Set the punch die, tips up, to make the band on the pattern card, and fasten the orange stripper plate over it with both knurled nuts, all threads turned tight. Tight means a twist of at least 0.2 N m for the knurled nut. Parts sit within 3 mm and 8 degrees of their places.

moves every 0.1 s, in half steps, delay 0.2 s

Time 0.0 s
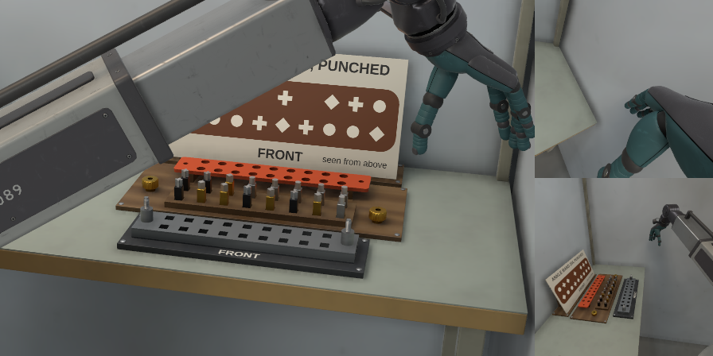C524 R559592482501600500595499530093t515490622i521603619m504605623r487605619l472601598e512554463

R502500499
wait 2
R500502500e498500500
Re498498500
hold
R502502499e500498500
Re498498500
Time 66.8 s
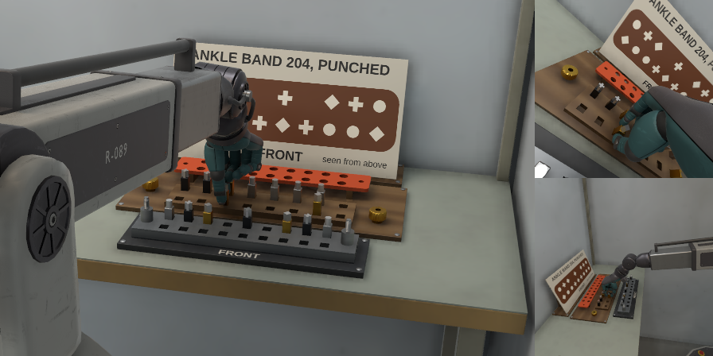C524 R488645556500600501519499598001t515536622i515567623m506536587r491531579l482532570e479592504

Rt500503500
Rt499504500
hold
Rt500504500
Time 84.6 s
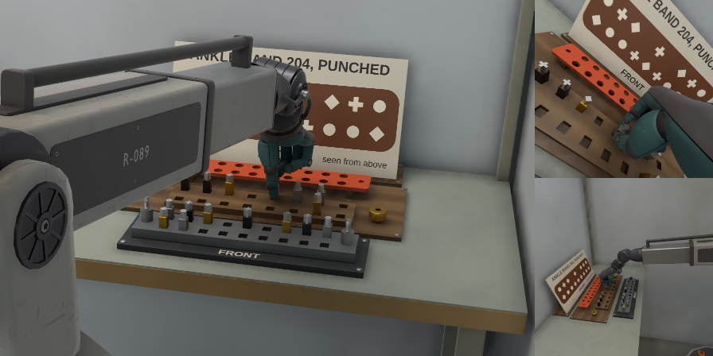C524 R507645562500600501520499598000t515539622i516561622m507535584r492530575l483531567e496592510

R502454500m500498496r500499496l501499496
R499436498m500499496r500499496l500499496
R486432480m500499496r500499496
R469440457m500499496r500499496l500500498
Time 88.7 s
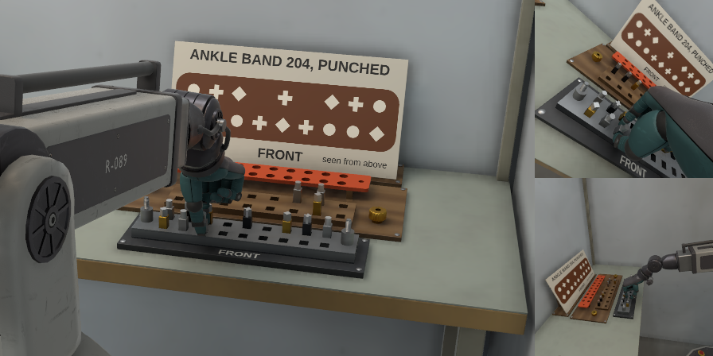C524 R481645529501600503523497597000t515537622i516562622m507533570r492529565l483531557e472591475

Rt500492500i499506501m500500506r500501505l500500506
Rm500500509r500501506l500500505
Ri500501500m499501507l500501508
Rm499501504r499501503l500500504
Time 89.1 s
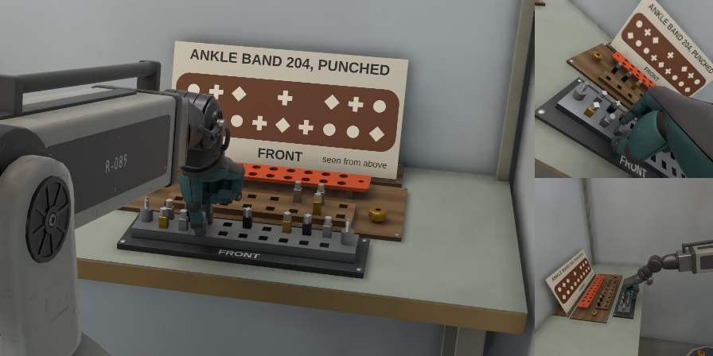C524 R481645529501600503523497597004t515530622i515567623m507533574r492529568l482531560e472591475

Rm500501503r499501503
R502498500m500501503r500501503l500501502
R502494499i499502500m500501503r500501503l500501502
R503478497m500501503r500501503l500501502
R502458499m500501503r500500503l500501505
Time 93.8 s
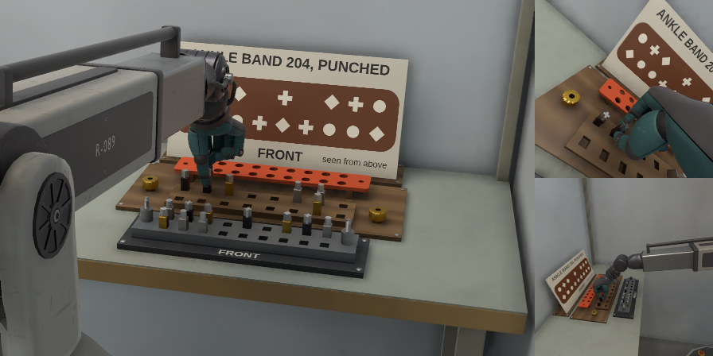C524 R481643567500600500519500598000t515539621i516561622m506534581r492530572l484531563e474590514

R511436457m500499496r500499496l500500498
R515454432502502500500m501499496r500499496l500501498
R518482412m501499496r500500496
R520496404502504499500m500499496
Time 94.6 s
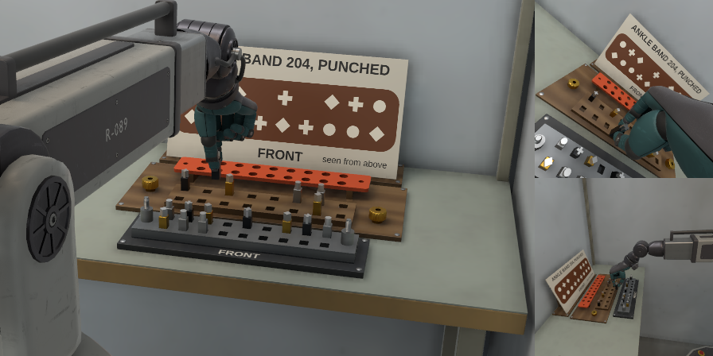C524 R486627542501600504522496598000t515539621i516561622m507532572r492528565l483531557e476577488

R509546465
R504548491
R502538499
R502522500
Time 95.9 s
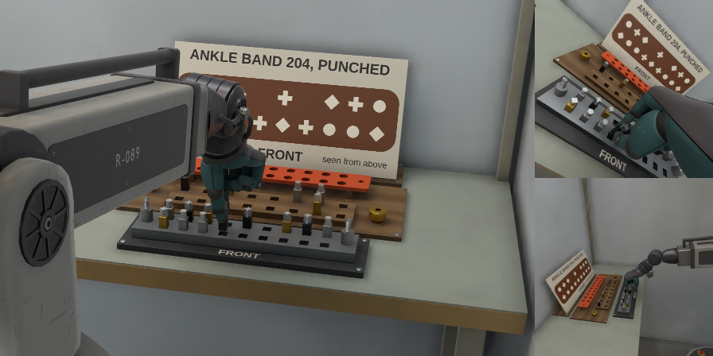C524 R489639528501600504523496597000t515539621i516561622m507532571r492529564l483531557e478586474

R502510499
R502508500t502512495r499500498
R502508500
R502508500
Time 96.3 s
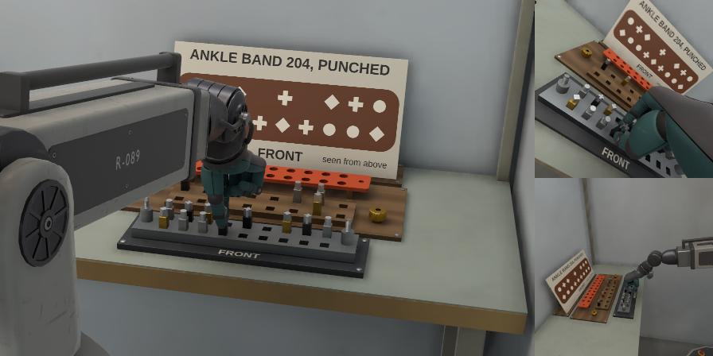C524 R489641527500600503523497597000t515539621i516561622m507532571r492529564l483531557e478588474

R502508500
R502508500
R502508500
R502508500
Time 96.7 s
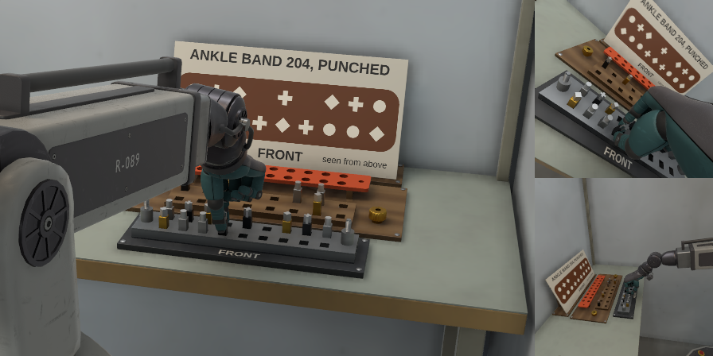C524 R488643527500600503523497597000t515539621i516561622m507532571r492529564l483531557e478589474

hold
hold
Rt502511496i501493498r500500499
Rt501505498i500497499
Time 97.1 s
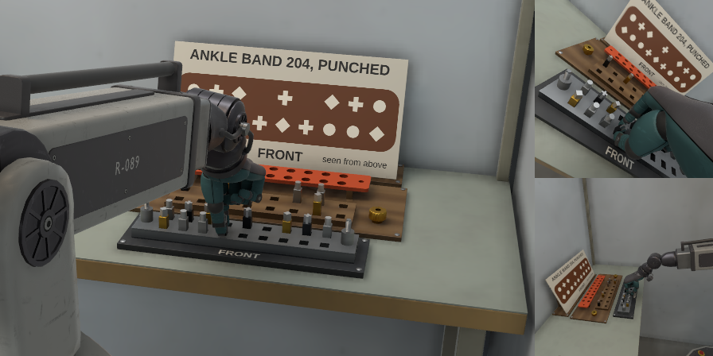C524 R488644527500600503523497597000t515540621i516561622m507532571r492529564l483531557e478590475

Rt500499500i500499500r499500500l499500500
Ri500499500r499500500l499500500
Rt500499500i500499500r500500499l501500500
Rt500499500i500501500r501500500l501500500
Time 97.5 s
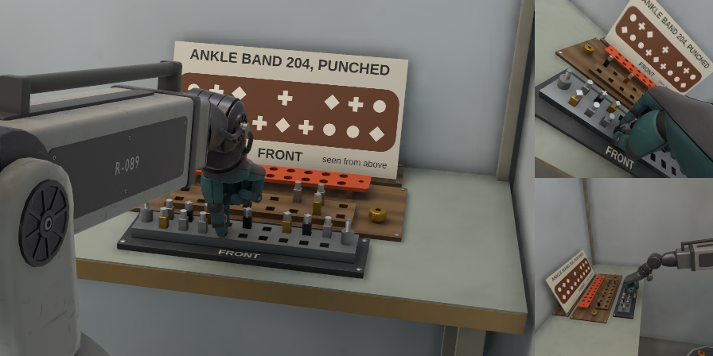C524 R488644527500600503523497597000t515539621i516563622m507532570r492529564l482531556e478590474

Rt500498500i500502500
Rt500492500i499506501m500500503r500500503l500500502
Rt500491500m500501506l500500508
Ri499503500m500501506r499502509l500499508
Ri500499500m499503510l500501506
Rr500501505l500501503
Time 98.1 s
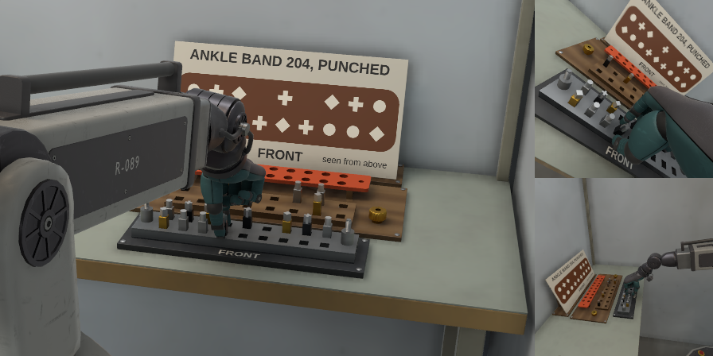C524 R488644527500600503523497597004t515532622i515568623m507532573r492529567l482531559e478590475

R502500499i500499500r500501503l500501502
R502498499m500501503r500501504l500501506
R502492499m500501503
R502472499m500501503
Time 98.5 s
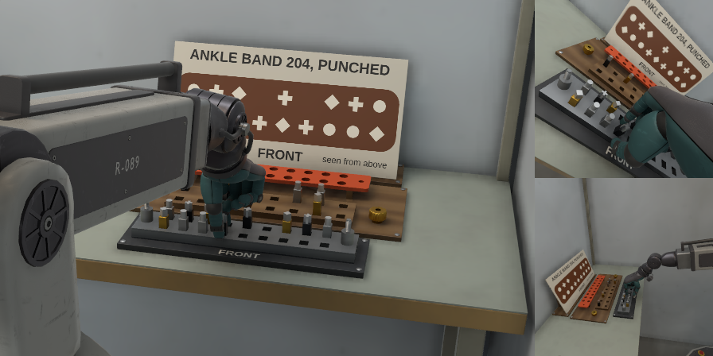C524 R488644527500600503523497597008t515528621i515567623m506535583r492530574l482531565e478590474

R504452501
R521442514
R545444528500498500500
R568464542
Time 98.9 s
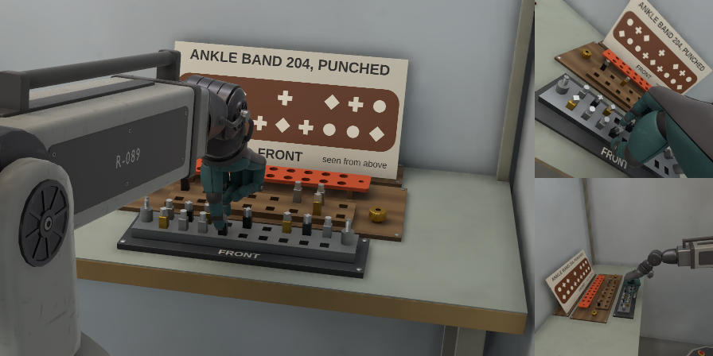C524 R489639527500600503523497597008t515528621i515567623m506536586r492531578l482532570e478585474

R584486554498496501500
R591498557
R589500555498498500500
R586508552
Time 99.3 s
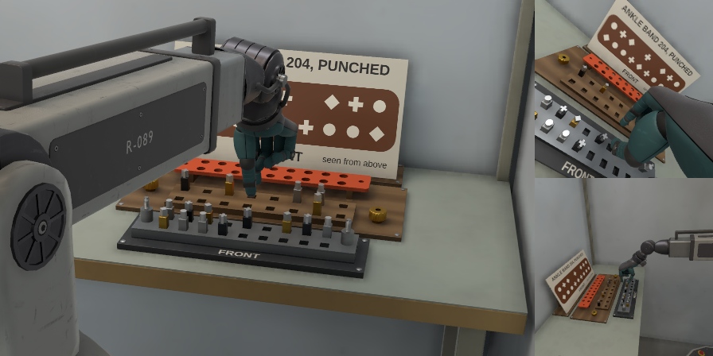C524 R502630535500600502521498598008t515528621i515567623m506536586r492531578l482532570e490579483

R580518551500498500500
R555534534
R525546514
R508544502
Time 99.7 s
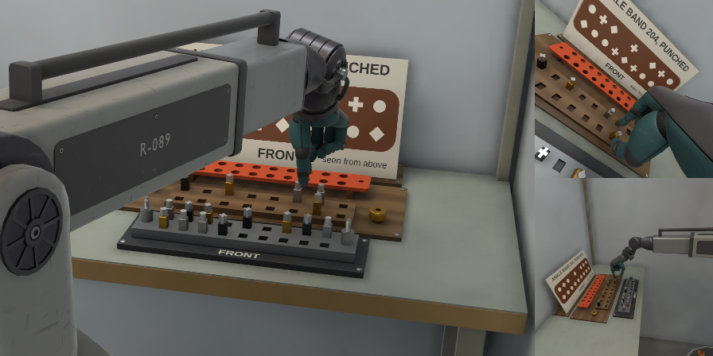C524 R520632547499600500519500598008t515528621i515567623m506536586r492531578l482532570e507580497

R502536500
R502530500
R500526500
R500518498
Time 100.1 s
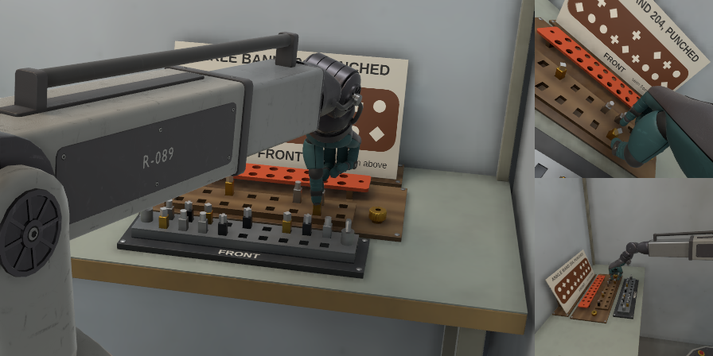C524 R523641549500600500519500598008t515528621i515567623m506536586r492531578l482532570e510588499

hold
hold
Ri500498500
Rt501503500i501495499
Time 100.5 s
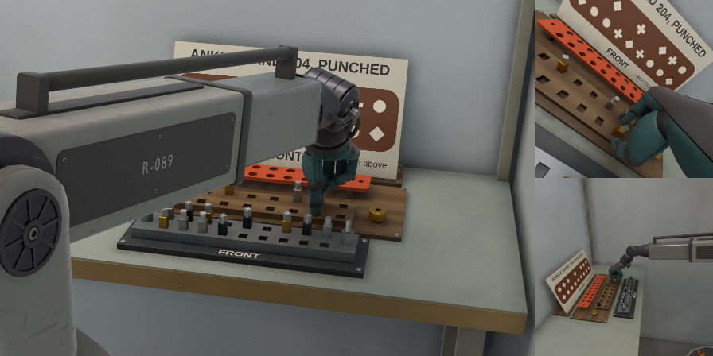C524 R523645549500600501519499598008t515528621i515567623m506536586r492531578l482532570e510592499

Rt500504500i501494499
R502500500i500498500
Rt500503500i500502500
Rt500503500i500501500
Rt500503501i500498500
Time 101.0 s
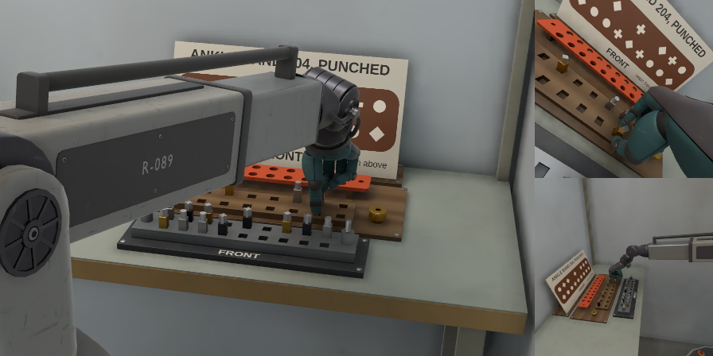C524 R523645549500600501519499598002t515532621i516563622m506536586r492531578l482532570e510592499

Rt500504501
Rt500504500i500501500
Rt500505500i500498500
Rt500505499i501495499
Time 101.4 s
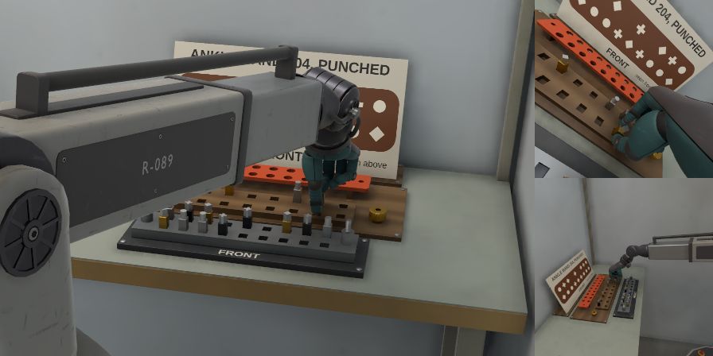C524 R523645549500600501519499598000t515536622i516562622m506536586r492531578l482532570e510592499

Rt500500499i500499500
Rt501505497i501496499m500500499r500500499
Rt501510496i501492498m500498496r500499496l501500497
Rt501512495i501488497l502499496
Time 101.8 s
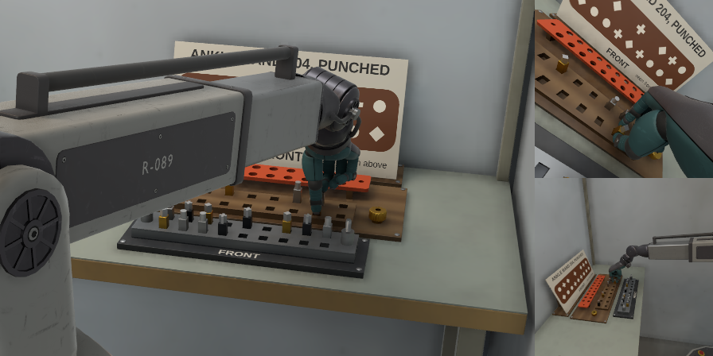C524 R523645549500600501519499598000t515537622i516562622m506536586r492531578l482532570e510592499

R502490500m500498496r500499496
R502478500t501511496i502489497m500498496r500499496l502499496
R502460500m500498496r500499496l501499496
R500444498m501499496r500499496l501499496
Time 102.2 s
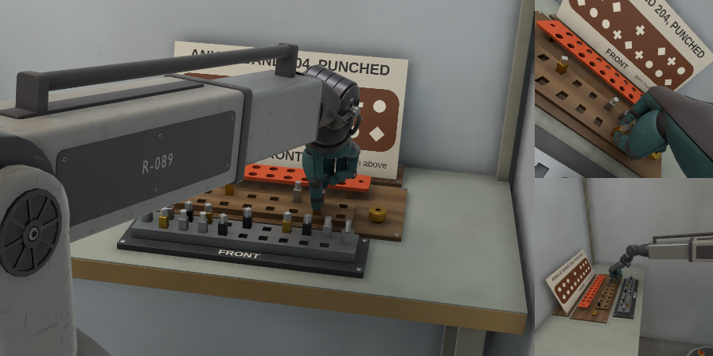C524 R523644549500600501519499598000t515539621i516561622m506534582r492530575l483531566e510591499

R489434487m501499496r500499496l501500496
R471434474m500499496r500499496
R452456459502502499500m500499496r500499496l500500498
R437484445502504499500m500499496r500499496l500500498
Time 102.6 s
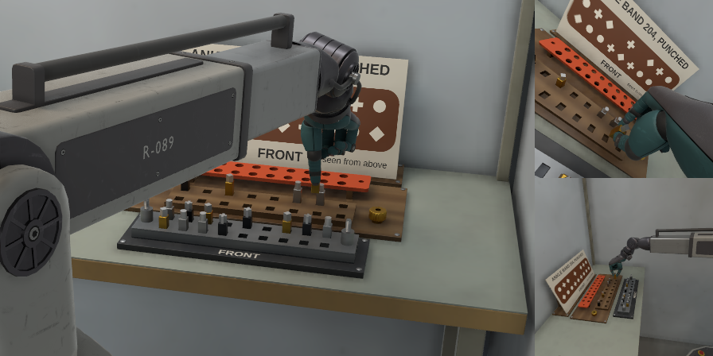C524 R521631548500600501519499598000t515538621i516561622m507533578r492529570l484530561e509581498

R427496439502504500500m500499496r500500496
R427500439502504500500
R430510441502502500500t502511496m500500497r500500497l500501499
R439524446
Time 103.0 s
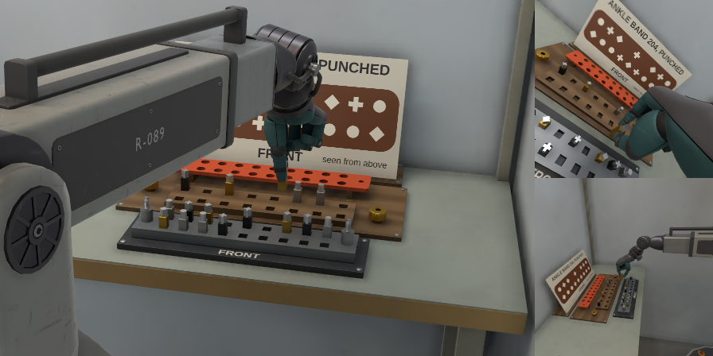C524 R507627536501600503522497598000t515539621i516561622m507532573r492528566l483530558e496577485

R460538463
R485544486
R498542500
R502532500
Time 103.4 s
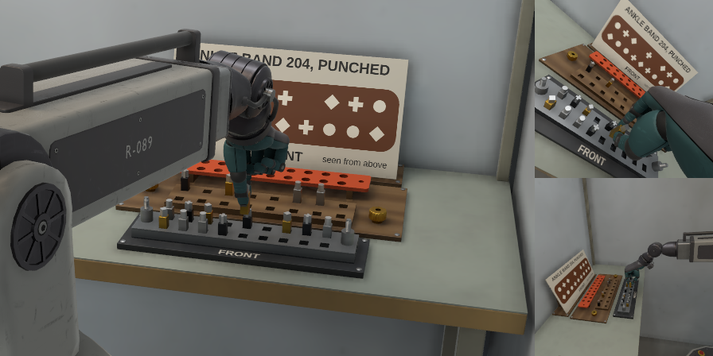C524 R496633526501600504523496597000t515539621i516561622m507532571r492528564l483531556e484581473

R502518500
hold
hold
hold
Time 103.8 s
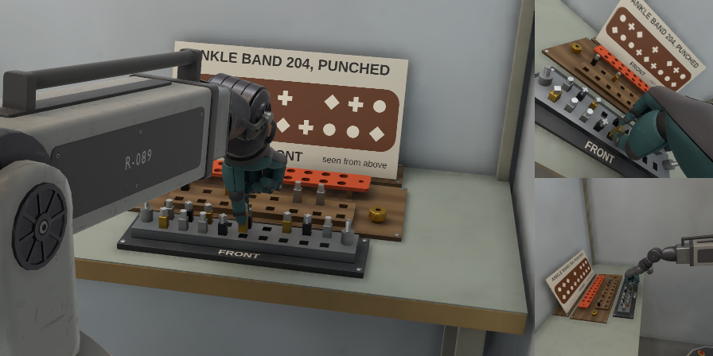C524 R496639526501600504522496597000t515539621i516561622m507532571r492528564l483531556e483586473

R502504499
R500508498
R500510498
R502510500
R502508500
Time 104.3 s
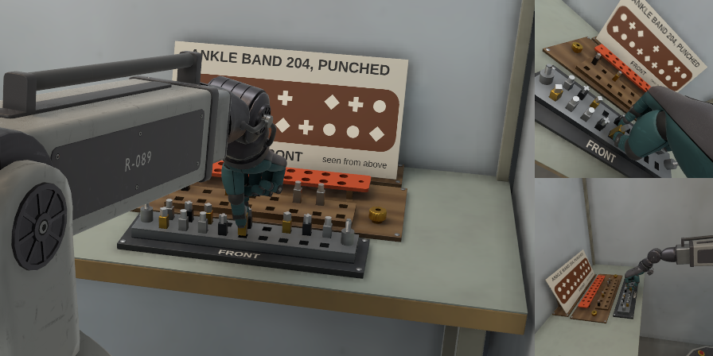C524 R495640526501600504522496597000t515539621i516561622m507532571r492528564l483531556e483587473

R502508500
R502508500
R502508500
R502508500
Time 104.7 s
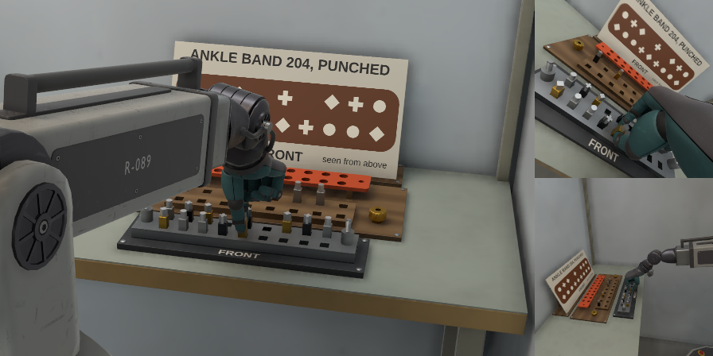C524 R496642526501600503522496597000t515539621i516561622m507532571r492528564l483531556e483589473

R502510500
hold
R502502499
hold
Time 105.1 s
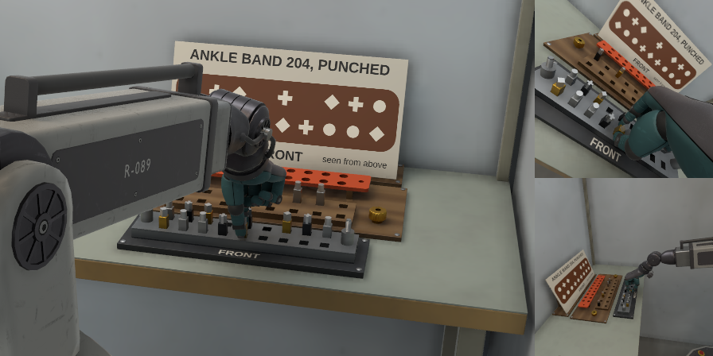C524 R496644526501600504522496597000t515539621i516561622m507532571r492528564l483531556e483590473

hold
Rt502510496m500500499
Rt501505499i500495499
Rt499500500i500501500m500500501r500500499
Rt500499500m500500501r500500499
